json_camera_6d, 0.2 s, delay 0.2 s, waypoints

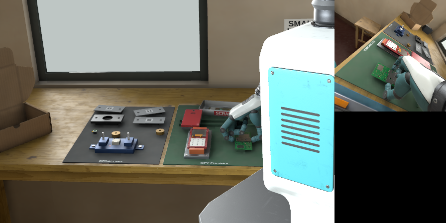R 209 88 1404, 3 97 26, -99 -1 12, 28, tips 16 17 107, 16 76 108, 6 43 74, -10 40 66, -22 39 59. Base. Camera 1429, -5 -92 -39
{"arm": {"position": [0.209, 0.088, 1.404], "rotation": [-0.120, 0.260, -0.958, -0.992, -0.005, 0.123], "gripper": 0.028, "thumb": [0.016, 0.017, 0.107], "index": [0.016, 0.076, 0.108], "middle": [0.006, 0.043, 0.074], "ring": [-0.010, 0.040, 0.066], "little": [-0.022, 0.039, 0.059]}, "base": [0.000, 0.000, 0.000]}

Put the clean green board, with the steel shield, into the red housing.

{"arm": {"position": [0.209, 0.087, 1.404], "rotation": [-0.123, 0.260, -0.958, -0.992, -0.006, 0.125], "gripper": 0.022, "thumb": [0.016, 0.021, 0.106], "index": [0.016, 0.071, 0.107], "middle": [0.006, 0.043, 0.072], "ring": [-0.010, 0.040, 0.064], "little": [-0.021, 0.040, 0.057]}, "base": [0.000, 0.000, 0.000]}
